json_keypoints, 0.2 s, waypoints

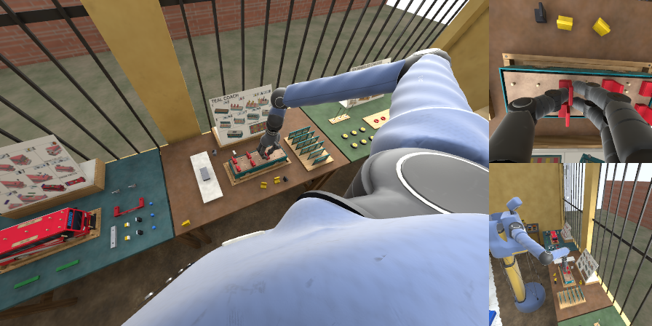R 570 -421 129, 0 6 -100, 7 100 6, 2, tips 0 -13 176, 15 11 178, -15 12 178. Base. Head -27 57. Camera 119 -42 912, 49 -25 -84, -46 -89 0
{"arm": {"points": [569.4, -428.6, 248.3, 568.8, -432.2, 127.9, 570.4, -410.4, 129.2], "thumb": [0.0, -12.5, 176.1], "index": [15.2, 11.3, 178.1], "middle": [-15.2, 12.4, 177.8]}, "base": [0.0, 0.0, 0.000], "head": [-0.478, 0.987]}

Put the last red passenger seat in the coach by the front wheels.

{"arm": {"points": [567.7, -430.1, 247.2, 567.9, -431.2, 126.8, 569.7, -411.3, 128.3], "thumb": [0.0, -2.3, 171.7], "index": [15.2, 2.0, 174.3], "middle": [-15.2, 4.4, 174.7]}}
